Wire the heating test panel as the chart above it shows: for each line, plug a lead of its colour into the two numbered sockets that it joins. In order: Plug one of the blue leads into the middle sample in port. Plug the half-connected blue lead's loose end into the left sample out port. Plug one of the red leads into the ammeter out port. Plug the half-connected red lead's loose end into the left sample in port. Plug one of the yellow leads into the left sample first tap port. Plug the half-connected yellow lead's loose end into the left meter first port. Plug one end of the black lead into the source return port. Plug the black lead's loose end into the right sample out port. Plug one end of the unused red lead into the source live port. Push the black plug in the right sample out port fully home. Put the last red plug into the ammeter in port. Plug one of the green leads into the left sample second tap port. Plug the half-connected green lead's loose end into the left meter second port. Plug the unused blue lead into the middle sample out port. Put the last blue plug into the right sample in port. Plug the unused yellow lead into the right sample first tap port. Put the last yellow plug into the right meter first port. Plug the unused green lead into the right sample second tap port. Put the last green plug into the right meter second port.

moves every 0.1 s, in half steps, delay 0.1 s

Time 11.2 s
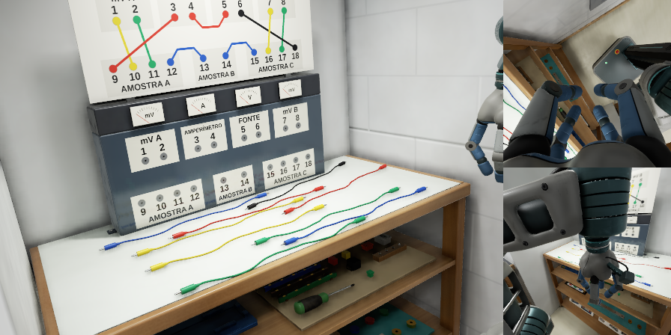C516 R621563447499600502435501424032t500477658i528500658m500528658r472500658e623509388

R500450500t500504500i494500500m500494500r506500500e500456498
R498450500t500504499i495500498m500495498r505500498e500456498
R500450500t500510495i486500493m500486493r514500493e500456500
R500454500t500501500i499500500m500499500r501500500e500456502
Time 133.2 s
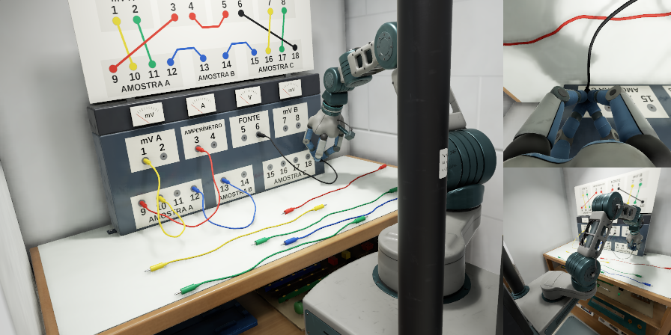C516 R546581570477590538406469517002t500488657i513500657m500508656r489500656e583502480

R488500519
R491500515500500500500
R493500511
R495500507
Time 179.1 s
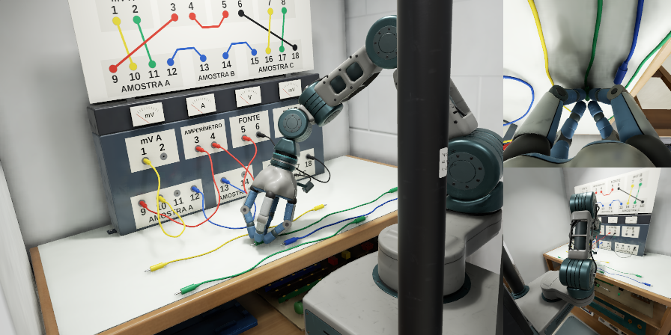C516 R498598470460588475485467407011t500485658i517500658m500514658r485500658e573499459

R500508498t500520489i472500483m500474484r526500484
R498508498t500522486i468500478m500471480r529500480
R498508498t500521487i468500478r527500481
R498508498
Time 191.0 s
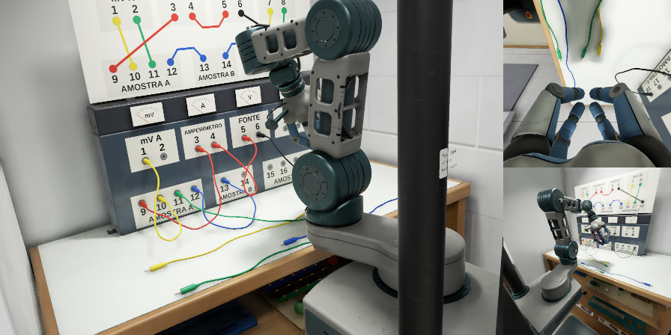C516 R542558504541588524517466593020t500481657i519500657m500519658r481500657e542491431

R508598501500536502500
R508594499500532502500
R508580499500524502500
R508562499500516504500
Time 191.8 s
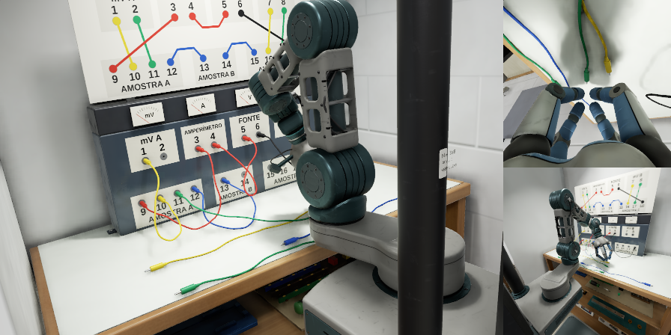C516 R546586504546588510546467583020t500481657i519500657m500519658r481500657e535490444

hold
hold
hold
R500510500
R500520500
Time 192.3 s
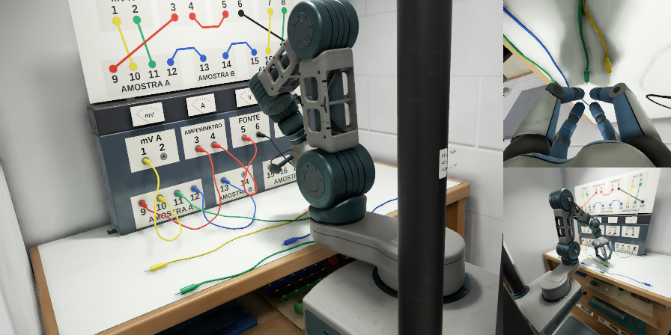C516 R546586504545588510546467583020t500481657i519500657m500519658r481500657e535490444

R502532500
R502540500500498500500
R502540500
R500532500
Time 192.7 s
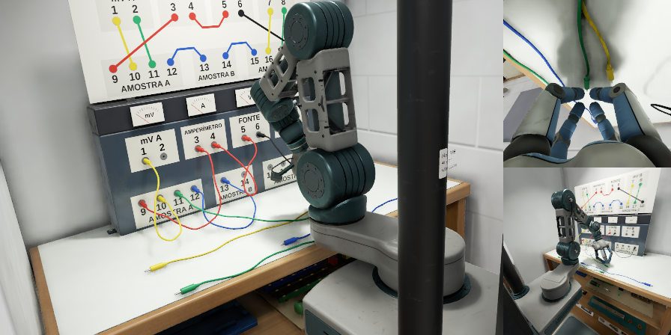C516 R546593504546588510545467583020t500481657i519500657m500519658r481500657e534490447

R500520498
R500512500t500505500i495500500m500494500r505500500
R500506500
R500504500t500505500m500494500r505500500
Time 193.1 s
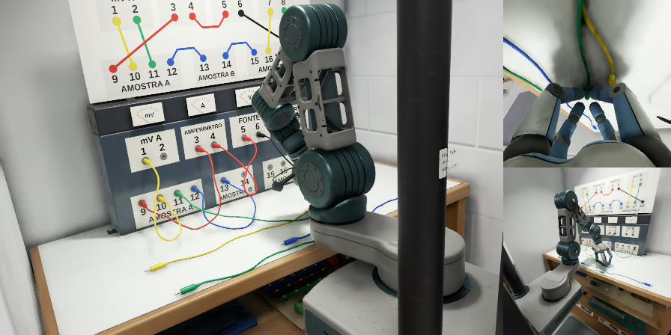C516 R546598503546588510545467583018t500482658i519500657m500518658r481500657e532491450

R500504500t500505500i495500500m500496500r505500500
R500506500t500506497i492500496m500492496r507500496
R502506500t500515492i478500488m500479487r520500488
R502508502t500523486i467500478m500469478r530500479
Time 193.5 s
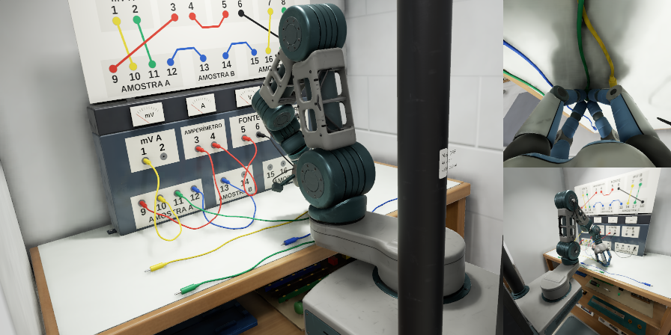C516 R546598503545588511545467583007t500486658i515500658m500512657r488500657e532491450

R502508502t500521488i470500481m500473482r526500483
Rt500520488i470500480m500473481r526500482
Rm500474482
R502508500500500500500i471500481r525500483
hold
Rt500519489i472500482m500475483
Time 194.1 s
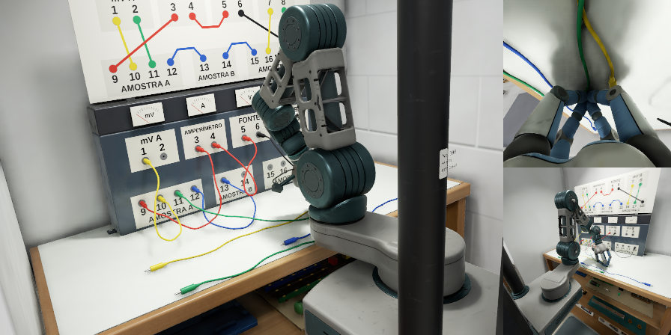C516 R546599503545589511545467583001t500488657i513500657m500508656r491500655e532491450

hold
R502504502i473500482r524500484
R502498502t500518489m500476483
R502486500
R500472498t500521487i469500479m500472480r527500481
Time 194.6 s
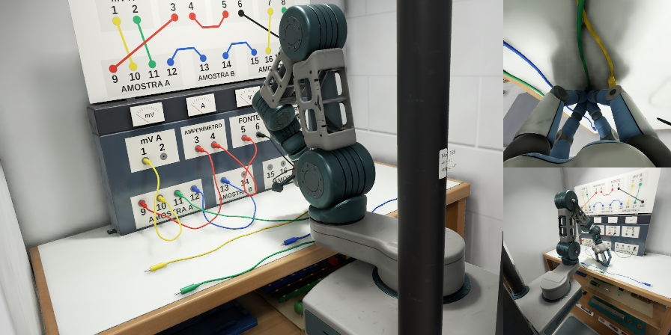C516 R546598504545589510545467583002t500488657i513500657m500508656r491500655e532491450

R494456497500494500500t500523485i466500476m500470477r530500478
R487448493500490500500i466500475m500469476r531500477
R481442486500484500500
R474438482500478500500
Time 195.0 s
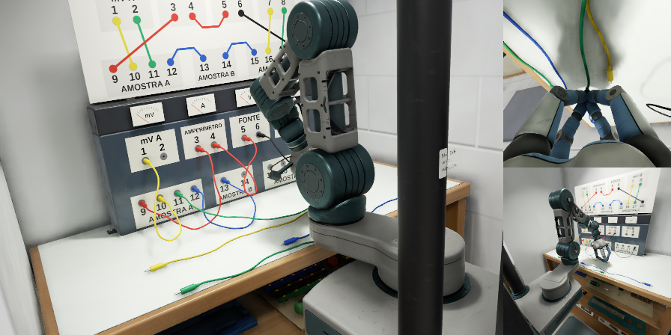C516 R545588502544589513540467585001t500488657i513500657m500508656r491500655e535490443

R464440477500470500500
R455444474500466498500
R447450473498464498500
R439456474498464500500
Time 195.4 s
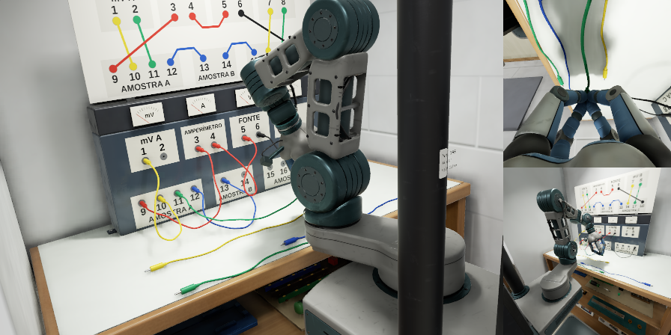C516 R536576498540589523520467592001t500488657i513500657m500508656r491500655e541491430

R435464474500462500500
R431468474500462498500
R429470474498464498500
R429472476498464500500
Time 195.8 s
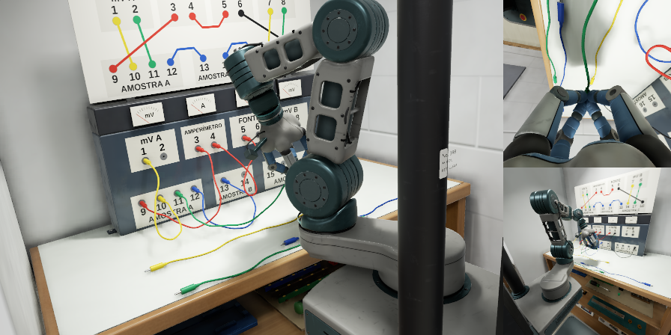C516 R522568492532589533493467594001t500488657i513500657m500508656r491500655e543492424

R431474476500462500500
R429472476500462500500
R428472477500464500500
R429474476498464500500
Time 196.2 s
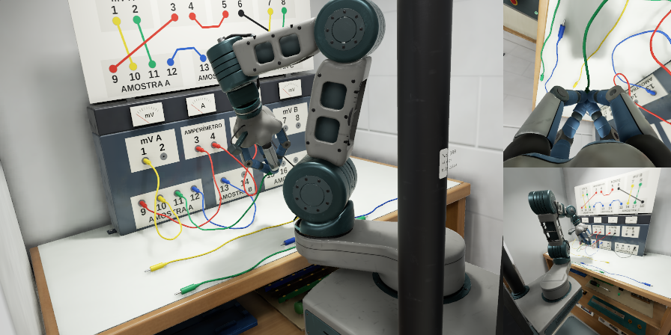C516 R506562487522589540467468589001t500488657i513500657m500508656r491500655e543492422

R431474474498462500500
R429472476500462500500
R430472478500462502500
R428474481498462502500
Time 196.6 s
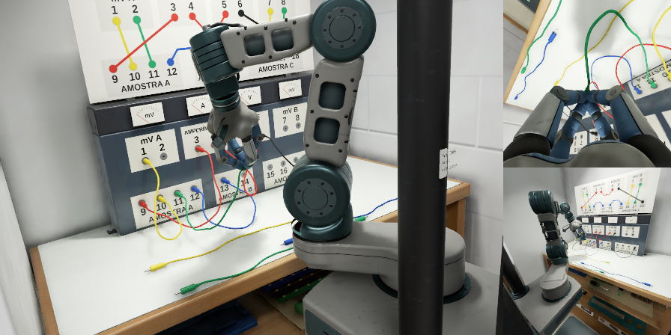C516 R491556482510589544444468577001t500488657i513500657m500508656r491500655e540491422

R431478490498462500500
R432482502500462500500
R433488518500464500500
R437492530500462502500
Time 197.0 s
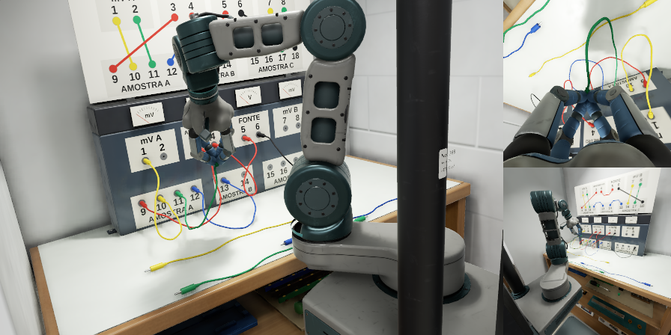C516 R475551480498590545425469558001t500488657i513500657m500508656r491500655e537491423

R437496540500462502500
R438498548500462502500
R436500550498464502500
R441502552498466502500
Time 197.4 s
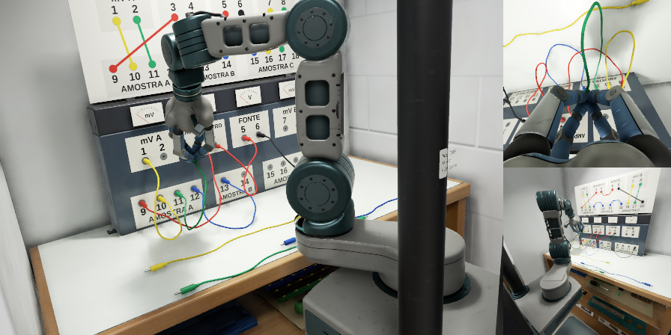C516 R461551489486590542412469536001t500488657i513500657m500508656r491500655e532490429

R447506551500472502500
R453508551500478502500
R462508544500486502500
R473510539500492502500
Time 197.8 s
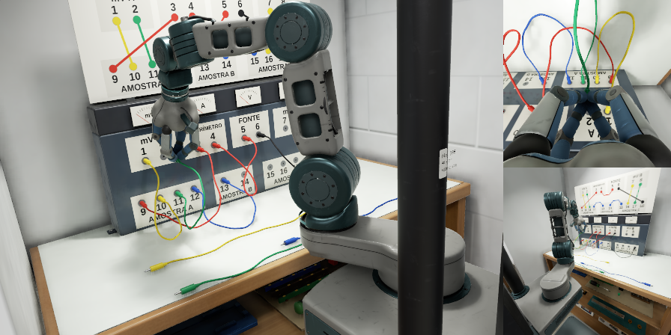C516 R449552499479590538406470519001t500488657i513500657m500508656r491500655e525491437

R485508528
R492506517
R497502508
hold
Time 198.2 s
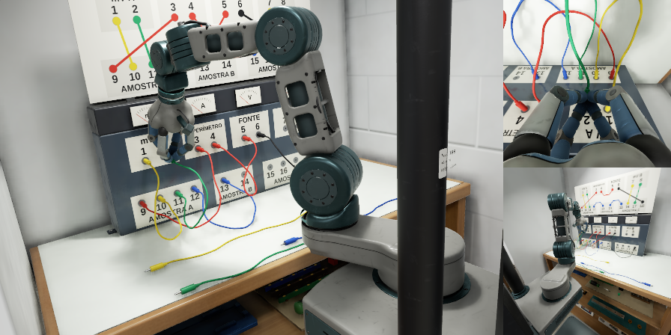C516 R446554504477590537406469517001t500488657i513500657m500508656r491500655e521491441

hold
R500500500
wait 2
R496500504
R493500511
R490500521
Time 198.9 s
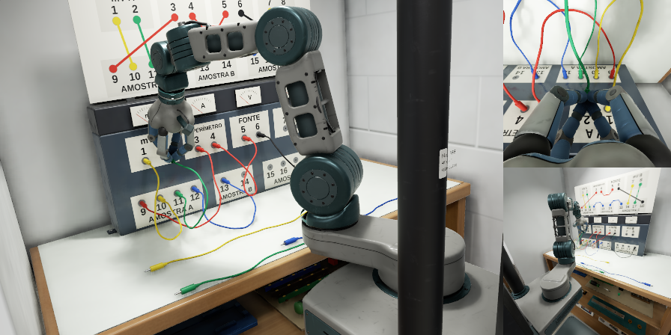C516 R446554504477590537406469517001t500488657i513500657m500508656r491500655e520492442

R486500525
R486500523
R488500521
R492500517
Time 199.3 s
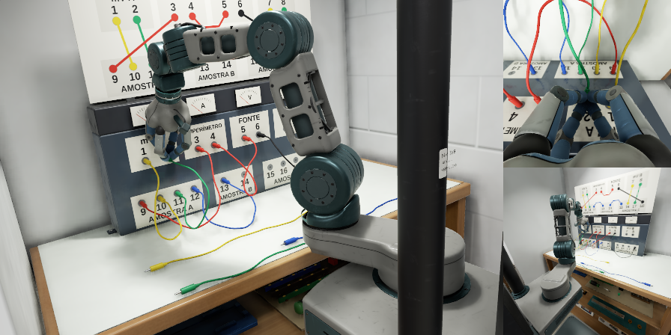C516 R443554509477590537406469517001t500488657i513500657m500508656r491500655e517493445

R495500513
R497500506
R497500506
hold
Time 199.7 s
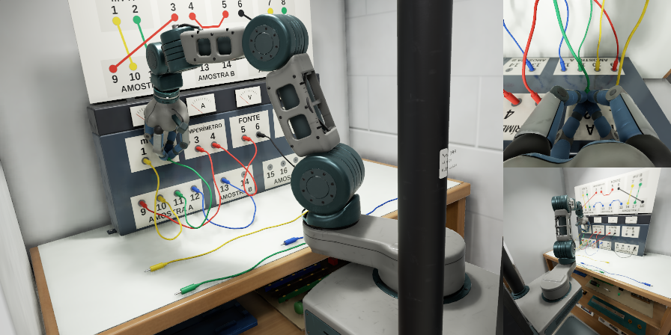C516 R442554511477590537406469517001t500488657i513500657m500508656r491500655e515494446

hold
R498500504
hold
R498500504502500502500
R497500506507500505500
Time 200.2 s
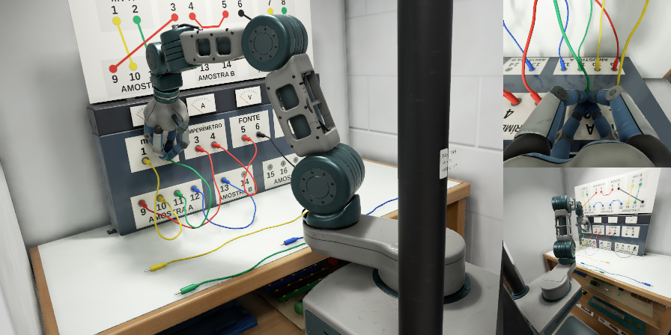C516 R441554511477590537406469517001t500488657i513500657m500508656r491500655e515494447

R497500508511500507500
R497500508515500509500
R493498511515500509500
R491498515511500507500
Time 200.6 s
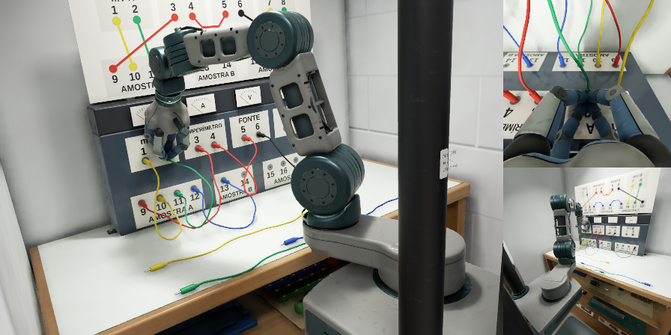C516 R441554512473586544408464514001t500488657i513500657m500508656r491500655e517493445

R490500519
R488498521
R492500519
R490500519
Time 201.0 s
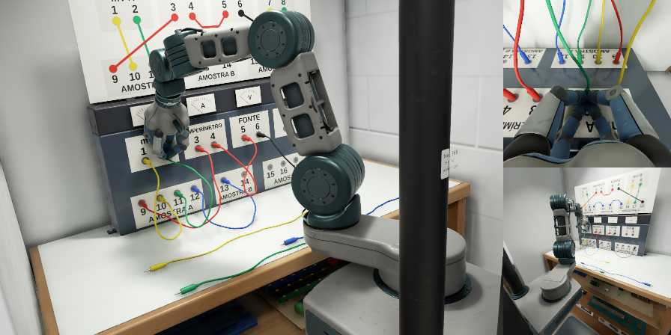C516 R440554513472584546408462513002t500487657i513500657m500508656r491500655e517493445

hold
R495500513
R499500506
R502500502
